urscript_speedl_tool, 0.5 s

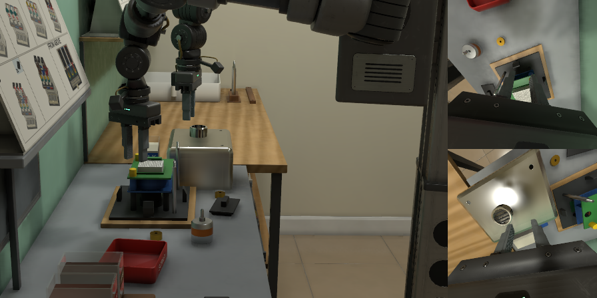R -88 389 1804, 0 100 0, -19 0 -98, 36. L -188 407 1452, 1 100 0, -84 0 54, 31. Base. Camera 1333, 0 26 97, 100 -2 0

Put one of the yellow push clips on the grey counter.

speedl(in_tool([-0.069, 0.207, 0.031, -0.01, -0.01, 0.89]), a=5) # right
rq_move(185) # right
speedl(in_tool([-0.046, 0.049, 0.015, 0.00, 0.00, 0.00]), a=5) # left
rq_move(184) # left
set_base([0.000, 0.000, 0.000])
